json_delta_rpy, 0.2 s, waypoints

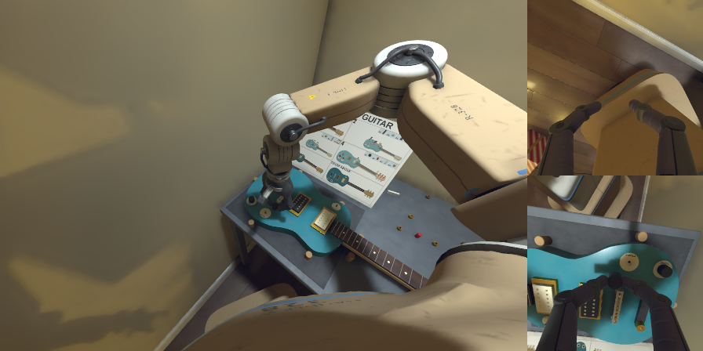R 363 -164 860, 0 0 -100, 82 57 0, 17, tips 0 -18 146, 0 16 146. L 50 331 430, 0 0 -100, 84 -54 0, 40, tips 0 28 146, 0 -28 147. Base. Head -20 49. Camera 96 -26 1344, 62 -23 -75, -34 -94 0

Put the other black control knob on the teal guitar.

{"right": {"position": {"x": 12.2, "y": 25.3, "z": -10.9}, "rotation": {"roll": 0.2, "pitch": -0.1, "yaw": 4.1}, "grip": 0.02, "thumb": {"thumb_x": 0.0, "thumb_y": 13.4, "thumb_z": -5.9}, "index": {"index_x": 0.0, "index_y": -18.0, "index_z": -8.1}}, "left": {"position": {"x": -0.1, "y": 0.1, "z": 0.0}, "rotation": {"roll": 0.1, "pitch": 0.0, "yaw": 0.0}, "thumb": {"thumb_x": 0.0, "thumb_y": -0.1, "thumb_z": 0.0}, "index": {"index_x": 0.0, "index_y": -0.4, "index_z": -0.2}}}
